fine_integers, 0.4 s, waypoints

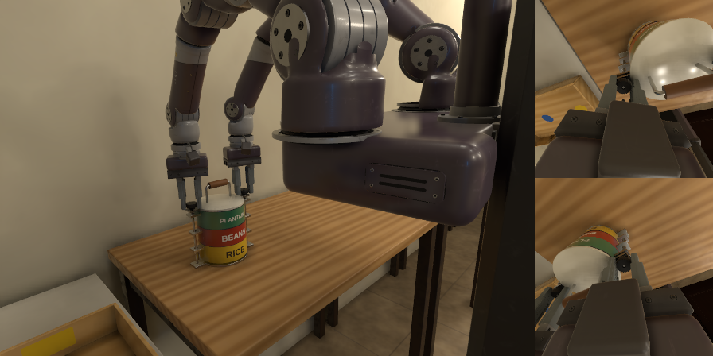R 498 -82 174, 0 0 -100, -43 -90 0, 26. L 520 80 174, 1 0 -100, -60 -80 0, 27. Base. Camera -151 535 444, 65 -72 -26, -75 -66 -3
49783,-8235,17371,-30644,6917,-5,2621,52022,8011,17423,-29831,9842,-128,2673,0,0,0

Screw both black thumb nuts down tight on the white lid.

49707,-8221,17422,-24739,19377,0,0,52005,8080,17494,-22711,21628,-96,0,-20,49,3
